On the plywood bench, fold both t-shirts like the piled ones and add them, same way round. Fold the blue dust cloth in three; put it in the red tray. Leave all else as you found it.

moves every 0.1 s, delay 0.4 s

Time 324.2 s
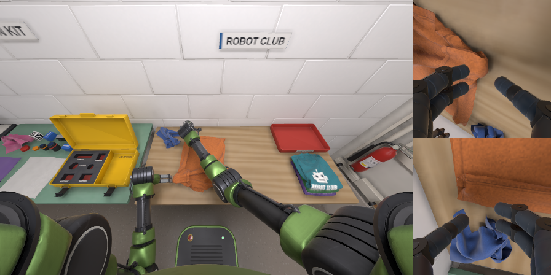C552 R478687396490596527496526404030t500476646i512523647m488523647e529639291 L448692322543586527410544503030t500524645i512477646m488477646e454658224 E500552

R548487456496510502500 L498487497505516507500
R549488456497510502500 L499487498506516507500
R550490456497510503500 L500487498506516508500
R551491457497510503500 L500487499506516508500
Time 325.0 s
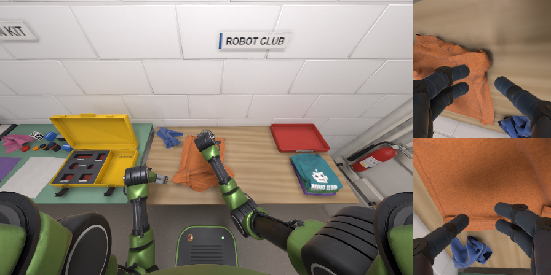C552 R505677369488597523475520405030t500476646i512523647m488523647e545654269 L446684321538590522411529536030t500524645i512477646m488477646e454658223 E500552

R552494459496510502500 L500490499506516509500
R552495459497509502500 L500490499506516509500
R552495460497509502500 L501489499505516509500
R551496461497509502500 L501489499505516509500
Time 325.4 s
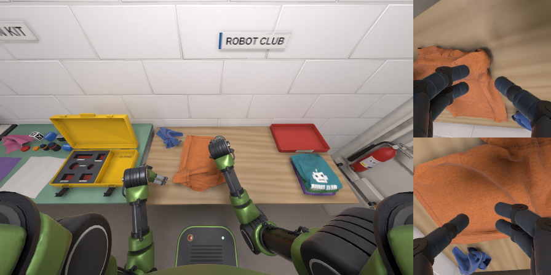C552 R521675355487597520465515407030t500476646i512523647m488523647e553658257 L445680321533592521417518553030t500524645i512477646m488477646e454657221 E500552

R543496467497508502500 L501491499504513507500
R533497475498506501500 L500494499503510506500
R520498484
L500498499501503502500
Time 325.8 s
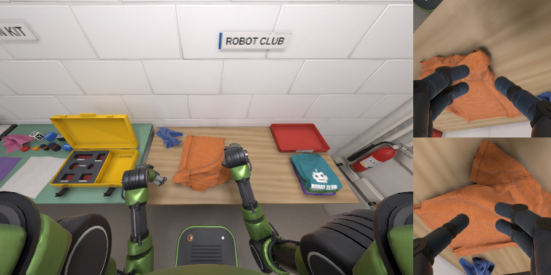C552 R538673341487597519455511411030t500476646i512523647m488523647e560660244 L445677321528594521428506569030t500524645i512477646m488477646e454657219 E500552

hold
hold
hold
hold
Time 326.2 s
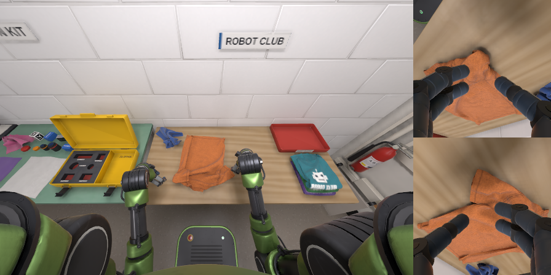C552 R548672334486597518450508414030t500476646i512523647m488523647e562660234 L445675321524595521435500576030t500524645i512477646m488477646e453656218 E500552

hold
R499500500
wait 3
R495505497499499500500t500505500i500495500m500495500 L507504500499503501500t500497500i500504500m500504500
R488510495498497500500i500494500m500494500 L514509500499506502500t500496500
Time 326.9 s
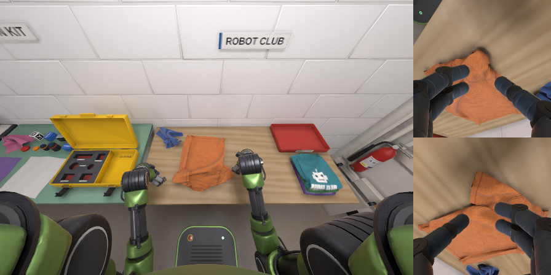C552 R548672333487598517449508414030t500476646i512523647m488523647e562660234 L445675321524595521436499577030t500524645i512477646m488477646e453656217 E500552

R480518493497495500500t500506500i500494500m500494500 L524516501498510504500t500496500i500504500m500504500
R474523491497493499500t500503499i500497499m500497499 L531521500498512505500t500496500i500504500m500504500
R470527490497493499500t500508497i500494498m500493498 L536524501498514506500t500499500i500501500m500501500
R468528490497492499500t500501500i500499500m500499500 L538525500497515505500t500493498i500505499m500505499
R468528490496492500500 L538525501497515505500t500498500i500501500m500501500
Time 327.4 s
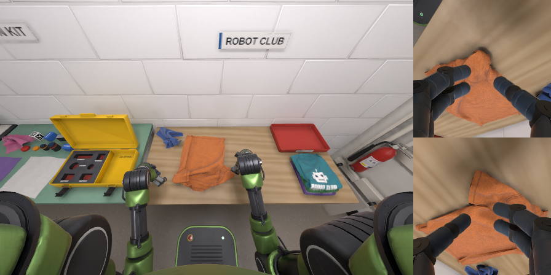C552 R547674333486598516450508414024t500479646i512520647m488520647e562660234 L447676321523595520438499578025t500522645i512479646m488479646e453656217 E500552

R468528490496492500500 L538525501497515505500t500493497i500506498m500506498
R468528490496492500500 L538525501497515505500t500500501i500501500m500501500
R469527490496492500500 L537524501497515504500t500494498i500505498m500505498
R473523491497493500500 L531521500497513503500t500502501i500499501m500499501
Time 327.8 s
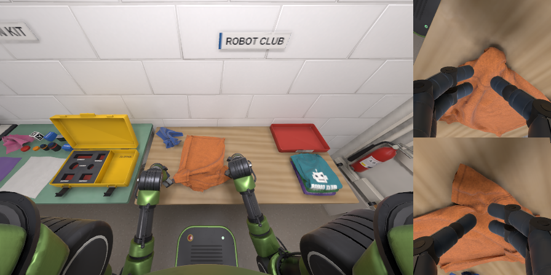C552 R537682330487598512457505410012t500485644i512515646m488514646e564659232 L458684321520597514450498587018t500518645i512482646m488483646e447656217 E500552

R480518493498495501500 L524516500497510502500t500504501i500498501m500498501
R488510495499497501500 L515509499t500505502
L507504499499503500500m500498501
R498501498
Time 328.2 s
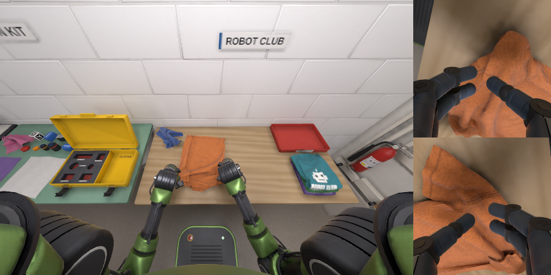C552 R525692327486599505467500406016t500483645i512516647m488516647e565660233 L471693321515599506468499595008t500512643i512487645m488487645e442657222 E500552

hold
hold
hold
R500504500500499499500 L502504501
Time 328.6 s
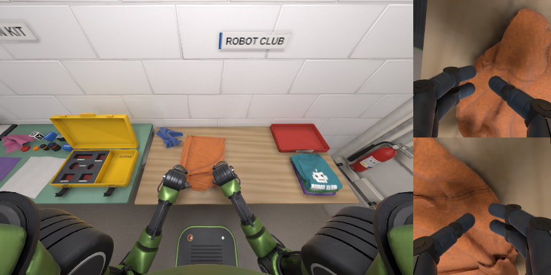C552 R521696326486599503470499405016t500483645i512516647m488516647e565660233 L476696321514599503474500597015t500517645i512485646m488485646e442658224 E500552

R500509500500499498500 L504509502500501501500
R500517501499498497500 L508516504499502503500
R500522501499498497500 L510521505499503504500
R500525501499497496500 L511524506499503504500
R500526501499497496500 L510525506499503504500
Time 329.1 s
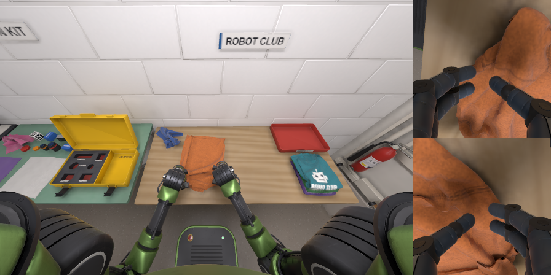C552 R521697326486599503470499405016t500483645i512516647m488516647e565660233 L476697321514599503475501597016t500517645i512484646m488484647e442658224 E500552

R500522500499497496500 L509521505499502503500
R500517500 L507516504499502502500
L504509502
hold
